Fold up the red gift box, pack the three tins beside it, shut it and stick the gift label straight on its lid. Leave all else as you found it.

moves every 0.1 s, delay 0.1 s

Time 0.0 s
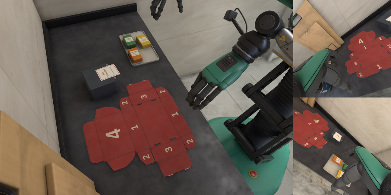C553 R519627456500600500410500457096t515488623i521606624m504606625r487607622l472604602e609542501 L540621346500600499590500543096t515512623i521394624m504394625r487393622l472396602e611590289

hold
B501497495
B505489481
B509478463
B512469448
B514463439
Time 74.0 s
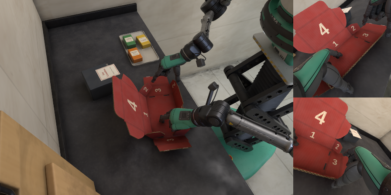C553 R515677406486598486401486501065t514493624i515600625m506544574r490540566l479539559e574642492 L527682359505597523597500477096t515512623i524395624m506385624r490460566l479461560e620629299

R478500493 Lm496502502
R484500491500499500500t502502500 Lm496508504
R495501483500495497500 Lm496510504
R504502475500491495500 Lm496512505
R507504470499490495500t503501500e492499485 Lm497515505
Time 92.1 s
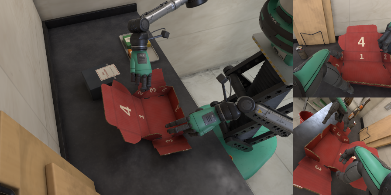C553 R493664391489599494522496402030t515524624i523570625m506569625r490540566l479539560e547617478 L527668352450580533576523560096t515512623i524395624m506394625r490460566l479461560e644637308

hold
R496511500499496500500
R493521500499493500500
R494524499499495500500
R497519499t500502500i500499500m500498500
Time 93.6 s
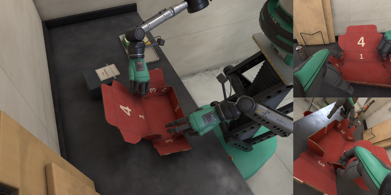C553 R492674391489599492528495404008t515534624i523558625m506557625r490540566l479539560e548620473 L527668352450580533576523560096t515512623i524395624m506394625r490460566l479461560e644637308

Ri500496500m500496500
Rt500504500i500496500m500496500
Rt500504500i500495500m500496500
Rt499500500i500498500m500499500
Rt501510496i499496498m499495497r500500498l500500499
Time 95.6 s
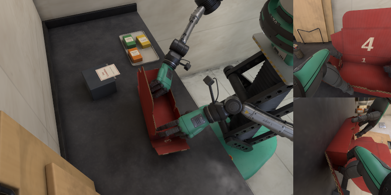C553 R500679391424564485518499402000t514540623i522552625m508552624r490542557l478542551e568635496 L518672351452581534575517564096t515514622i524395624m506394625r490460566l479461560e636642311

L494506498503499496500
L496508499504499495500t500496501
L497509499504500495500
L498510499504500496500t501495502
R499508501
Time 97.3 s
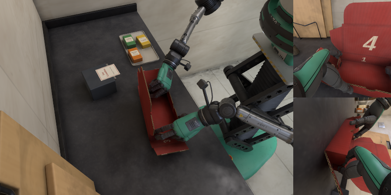C553 R500679391423563485518498402000t516540623i523553625m508552625r490543556l478542551e568636496 L516674351456581539575509565096t514512623i525391623m506394625r490460566l479461560e633642311

Li493510503
Rt502514495i499494498m498492496 Li493511503
Rt500501500i500499500m500499500
Rt500499500i500501500m500501500 Lt503496502i493512504
Rt500499500i500502500m501502500
Rt500499499i500502499m500502499 Lt503495501i494513504
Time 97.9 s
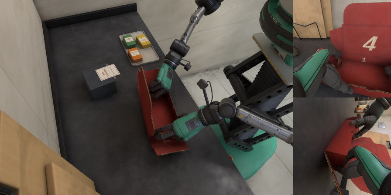C553 R500679391424563485518498402001t515538624i524554625m508553625r490543556l478542551e568635496 L516674351456581539575510565096t515513623i524393624m506394625r490460566l479461560e633642311

Rt500498499i500503499m500502499 Li494511503
Rt500492500i500508500m500510500r500499502l500499501
Rt500490501i500510501m499511501r500498506l501498505
Rt500493501r500499505l500499504 Li494512503
Rr500499503l500499503 Lt500497500
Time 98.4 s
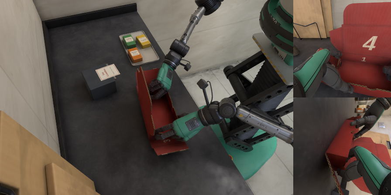C553 R500679391424563485518498402019t515529624i524563625m507564625r490541559l479540554e568636496 L516674351456581539575510565096t517511623i524393624m506394625r490460566l479461560e633642311

Rr500500502l500500502 Li494514504
Rr500500502
R498495500501500498500r500500502 Lt501496501
R498484501503500495500r500500502l500500502 Li494514504
R499474504502502493500r500500502 Lt500495502i494514504
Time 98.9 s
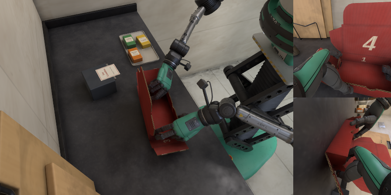C553 R500677391425564486518499402023t515528624i524565626m507566626r490541563l478540557e566633496 L516674351456581539575510565096t516512622i524393624m506394625r490460566l479461560e633642311

R500469507500505490500r500500502
R502471512499509485500l501500501 Li494514504
R502477519498514477500m499500500r500499501l501500501 Lt501494501
R503483524497517470500r500499501 Lt500495500
R503486526497519468500l500499501
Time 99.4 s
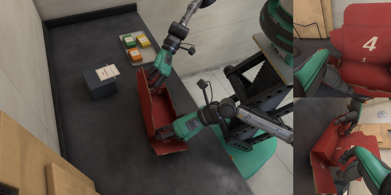C553 R501664398445583495501495400023t515528624i524565626m506566626r490541565l479540559e562627500 L516674351456581539575510565096t515513622i524395624m506394625r490460566l479461560e633642311

R502486526497519468500 Lt501495501
R501487526497519468500
R501490526496521471500 Li494513503
R500494524494525477500
R498499522493530483500 Li494512503
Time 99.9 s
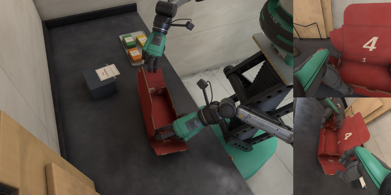C553 R505658413496600499462498407023t515528624i524565626m506566626r490540566l478539560e563623504 L515674350455581539575510565096t515513622i524396625m506394625r490460566l479461560e633642311

R497502520492533487500 Li494511502
R497508518493530490500
R496519517495522493500
R496521513497513496500 Li494510502
R498513506499505498500
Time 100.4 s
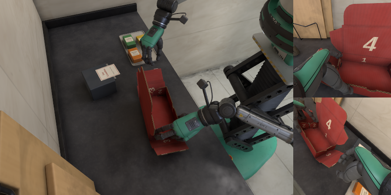C553 R505663422512598484423499436023t515528624i524565626m506566626r490540566l478539560e571625511 L515674351455581539575510565096t515513622i524396625m506394625r490460566l479461560e633642311

Li494509502
R499501499 Li494508502
Li494507501
hold
L501510500i494506501
R498501499 Li494505501
hold
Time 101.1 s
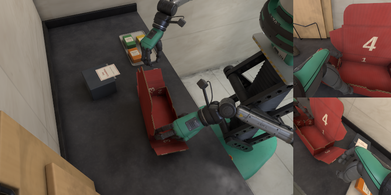C553 R505665423513598484421500438023t515528624i524565626m506566626r490540566l478539560e571625511 L516674351456581539575510565096t515512622i524395624m506394625r490460566l479461560e633642311

R498501499 Lt502495501i494504500
hold
Li494503500
Li494503500
Lt501496501
Li494502500
Lt500496501i494502500
hold
Li494501499
hold
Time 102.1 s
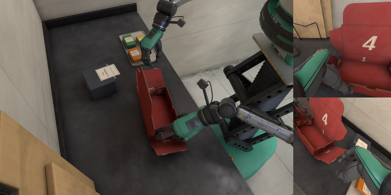C553 R504665423513598484421500438023t515528624i524565626m506566626r490540566l478539560e571625511 L516674351456581539575510565096t516511622i524393624m506394625r490460566l479461560e633642311

Li494500499
hold
Li494500499
hold
Li494500499
Lt500496501i494500499
Li494500499
Li494500499
Li494500499
Li494500499
hold
hold
hold
Li494499499
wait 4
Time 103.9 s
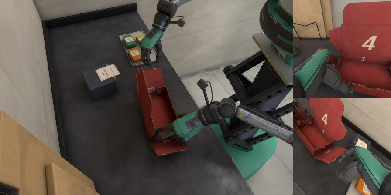C553 R504665423513598484421500438023t515528624i524565626m506566626r490540566l478539560e571625511 L516674351456581539575509565096t516511623i524392623m506394625r490460566l479461560e633642311

hold
hold
hold
hold
Lt499496501
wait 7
Lt500496501
hold
R498503499
R496509500500501500500
R496515500
R498515497
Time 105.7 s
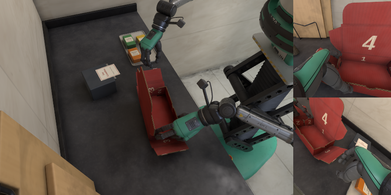C553 R504667423512598483421500439023t515528624i524565626m506566626r490540566l478539560e571626511 L516674351456581539575509565096t515510623i524392623m506394625r490460566l479461560e633642311

R499510493
R501503489e496501495
R502497486 Lm501501501
R502491483 Li495499499
R503489480
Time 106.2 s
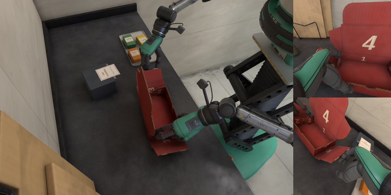C553 R504669419512598483421500439023t515528624i524565626m506566626r490540566l478539560e569628508 L516674351456581539575509565096t515510623i524392623m506393626r490460566l479461560e633642311

R504491476 Lm500501500
R504494475
R504497476 Li494499499
R504499478 Lt500497501
R504501481501498500500i501502500
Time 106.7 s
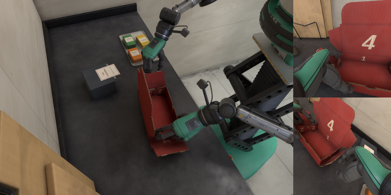C553 R507665407512598483421499439022t515528624i523563625m506566626r490540566l478539560e565630500 L516674350456581539575509565096t514510623i523389622m506392625r490460566l479461560e633642311

R503502484502495501500 Lt503497501i495503500m501503500
R502503485503491501500i502504500 Li495505501
R502503486503486501500 Li495505501m503505501
R503502485503479502500i503506501 Li496505501
R504502483504474503500 Lt505497501m504506502
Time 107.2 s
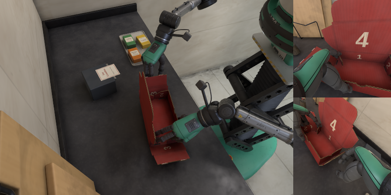C553 R507665402512598487429499429021t515528624i522561624m506566626r490540566l478539560e562629496 L516675349457582538575508566096t513510623i523389622m503391624r490460566l479461560e632642311

R504504480505470504500i503507501 Li496506502m505506502
R503508479506467506500i503507501 Lt506498501m505503501
R502510481505465507500i503507501 Li499499499m503501500
R499511487503466507500 Li499497498
R497513492502466506500i500501500 Lt503498500i500495497m502498499
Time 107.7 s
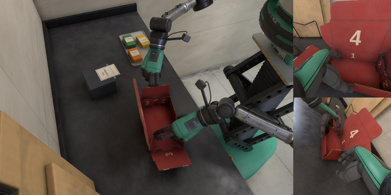C553 R507667394505600498478500403025t515528624i526569626m506566626r490540566l478539560e555627486 L516675350459582539576507565096t516511623i521397625m508398626r490460566l479461559e632642311

R496515495501469505500i499497500 Li500494497m501497499
R497517496500476503500i498496500 Li501494497
R498519498500484501500m501500500 Lt502497501i501494497m500498500
R499521499500492500500i499498499 Lt503497501i501494497m499498500
R500521499t500503500i499494499m501498500 Lt502497501m499498500
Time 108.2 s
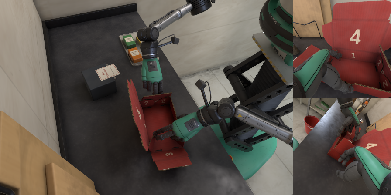C553 R506675392500600499520499402022t515528624i524566626m506562625r490540566l478539560e553626477 L516675351459583539576507565096t517510623i523393624m508395625r490460566l479461559e632642311

R501515500t500504500i500494500m500497501 Ll499501501
R501509501t500504500m500497501 Li500497498m499500500
R500505501t500504500i500495500m500497501 Lt501498500
R499501501503500500500t500504500i500494500m500496501 Li500498498m499500500
Rt500504500i500494500m500496501
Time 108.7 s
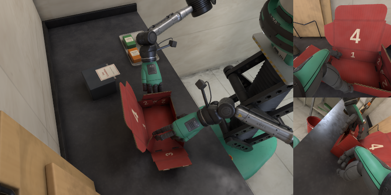C553 R506679393500600498521498402009t515533624i524559626m506555625r490540566l478539560e553627478 L516675350459582539576507565096t517510623i524392623m507394625r490460566l479462559e632642311

Rt500504500i500494500m500496500 Lt501497501l499500501
Rt499504500i500495500
Rt499504500 Lt500497501i499497498
Rt500505500
Rt500505500 Ll500499501
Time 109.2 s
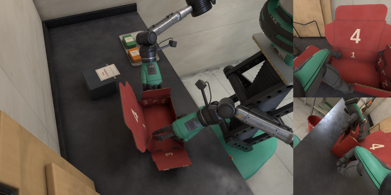C553 R506678393500600500521500402000t515539624i524551626m506550625r490540566l478539560e553627477 L516675350459582539576507565096t516510623i524393624m507394625r490460566l478462560e632642311

Rt501505499i499497499m500498499
Rt501513495i498493497m499494497r500500498l501501498 Li499496498
Rt501510496i498495497m499495497r500500497l501501497
Rt500502499i499499499m500499499r500500497 Lt500497501
Rt500502499r500500497l500500498
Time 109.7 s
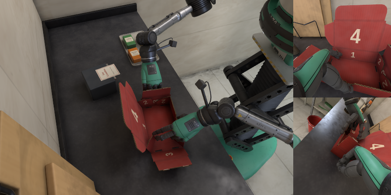C553 R506678393500600500521500402000t515542624i524550625m506549625r490540564l479540557e553627477 L516675351459582539576507565096t516510623i524392623m507394625r490460566l479461560e632642311

Ri500498500r500500497l500500498
Rr500501498 Lt500497500
Rl500501499
hold
hold
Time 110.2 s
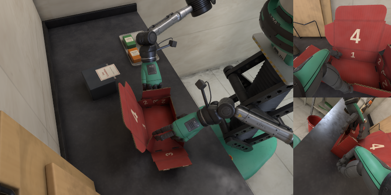C553 R506678393500600500521500402000t515541624i524550626m506550625r490541561l479540555e553627477 L516675351459582539576507565096t516509623i524392623m507394625r490460566l479461560e632642311

Lt499498501
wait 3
Lt500497500
Ll500500501
Li498496498
hold
hold
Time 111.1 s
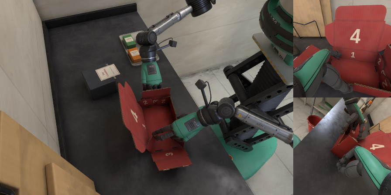C553 R506678393500600500521500402000t515541624i524550625m506550625r490541561l479541555e553627477 L516675351459582539576507565096t515509623i524392623m507394625r490460566l479461560e632642311

Li499497498l500501502
Li499497498
Li499497498
Lt501498501i499497498l500500501
Li499497498
Li499497498
hold
Ll500499500
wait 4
Li499497498
Li499497498l499501501
Li499497498
Li499497498
Li499497498
Li499497498
Li499497498
Li499497498
Li499497498
Li499497498l500500501
Li499497498
Li499497498
Ll499500501
Li499497498
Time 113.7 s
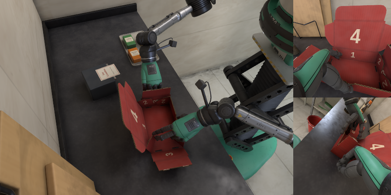C553 R506678393500600500521500402000t515541624i524550625m506550625r490541561l479541555e553627477 L516675351459582539576507565096t515510623i524392623m506394625r490460566l479461560e632642311

Li499497498
hold
Ll499500500
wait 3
Ll500500501
hold
hold
Li498497498
Ll499500501
hold
Li498497498
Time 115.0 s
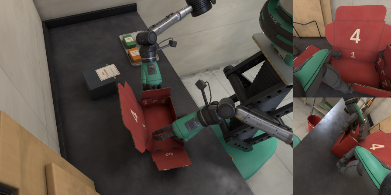C553 R506678393500600500521500402000t515541624i524550625m506550625r490541561l479541555e553627477 L516675350459582539576507565096t515510623i524392623m506394625r490460566l478461560e632642311

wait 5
Li498497498
Ll499501501
Li498497498
Li498497498
Li498497498
Lt501497500i498497498
Li498497498
Li498497498
Li498497498
Lt501498501i498497498l499500500
hold
hold
Li498497498
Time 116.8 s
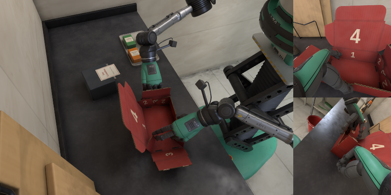C553 R506678393500600500521500402000t515541624i524550625m506550625r490541561l479541555e553627477 L516675351459582539576507565096t516510623i524392623m506394625r490460566l476462560e632642311

Li498497498
Li498497498
Li498497498
Li498497498
Li498497498
Li498497498
Li498498498
Lt502498500l500499500
hold
hold
Ll500500501
hold
Ll500501501
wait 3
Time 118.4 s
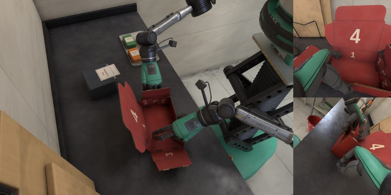C553 R506678393500600500521500402000t515541624i524550625m506550625r490541561l479541555e553627477 L516675351459582539576507565096t516510622i524392623m506394625r490460566l477462560e632642311

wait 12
Li498498499
hold
Ll499500501
hold
R500500502 L500504500501500500500
R500499508500502500500 L501500498501502501500
R499496513500503500500 L503497497500504502500
R498490516 L505494496499503503500i499499499
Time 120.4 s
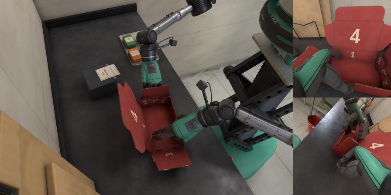C553 R505678396500600500519500402000t515541624i524550625m506550625r490541561l479541555e554627481 L516675350459582540578509562096t517509622i522392623m506394625r490460566l476462561e633640309

R498484518500501500500 L507493495498501503500i500499500
R497479519 L507493491498500503500t499500501i501500500l500500499
R497474517t500503499i499499499m500499499e497488515 L507493489498500503500t498502501i502500500l502499499
R498470513t500496500i501506500m500506500r500500502l500499501 L507491487498500503500t498503501l503499499
R499470507t500488500i501513501m500514500r500499504l500500502 L508489488497501502500t499502500
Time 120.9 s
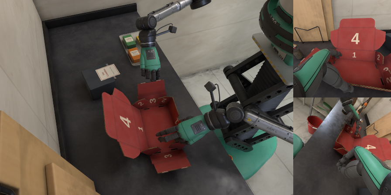C553 R504666405499600500518500402000t515541624i524551625m506551624r490541561l478540555e554623489 L520671345455581537578515561096t516511623i524393624m506394625r490460566l477461560e639636305

R500477500t500484501i501515501m501517501r500499505l500500503 L507487492495503499500t499501499l501500500
R500482494i500514500m500514501r500499503l500500502 L505485496493506496500
R498485487500499501500t500493500i499508499r500500502l500500502 L503481497490509494500t500501500
R494488480499499502500l501499502 L503480499489511495500
R491495475498498503500 L502484502489513498500
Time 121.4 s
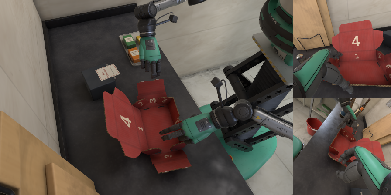C553 R503656400498600499519500402029t515525624i524568625m507569626r490540566l478540559e551619485 L523662342464588530585519549096t515512623i524393624m506394625r490460566l478461560e636626296

R488499473497498504500i500501500 L500487505489514500500
R487501472497498504500 L499489505489515501500
R487501472497498504500 L498489506490515502500
R488501472497498505500 L497488506490515502500
R489503474497498505500 L497488506490515502500
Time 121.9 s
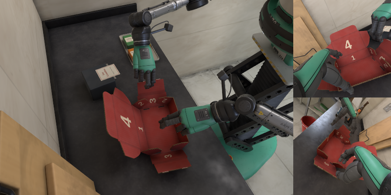C553 R496657386492599494523496403030t515524624i524569625m507570626r491540566l479539560e547618472 L522656344469593521594527520096t515512623i524393624m506394625r490460566l478461560e632617291

R491509480497499504500 L497488506490515502500
R494514487 L496488505491514502500
R497517494499499501500 L497490504492512501500
R499514498 L498493503495508501500
R500508500 L499497502498504501500
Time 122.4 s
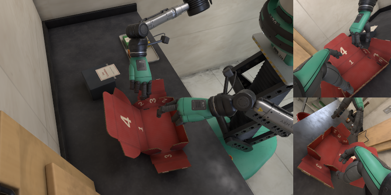C553 R493663379488599491525494403030t515524624i524569625m507570626r491540566l479539560e547619465 L521651346470595513595531494096t515512623i524393624m506394625r490460566l478461560e628612289

L500499501499501500500
L500499500
hold
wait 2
R501499501
R502499501
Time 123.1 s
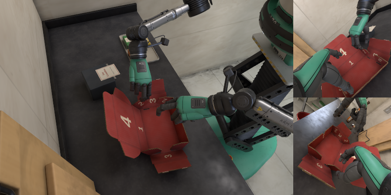C553 R493664379488599491525494403030t515524624i524569625m507570626r491540566l479539560e548620465 L521651347470595512595531492096t515512623i524393624m506394625r490460566l478461560e628612289

hold
L500500500
hold
R500500500
R499510498498498504500
R498523495496495509500
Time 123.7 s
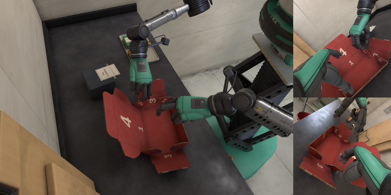C553 R493665379486599490526494404030t515524624i524569625m507570626r491540566l479539560e548621466 L521651347470595513595531492096t515512623i524393624m506394625r490460566l478461560e628612289

R498527495496495508500
R499522498t500501500i500499500m500498500
R500513500t500505500i500496500m500494500
hold
R500500500t500504500i500496500m500494500
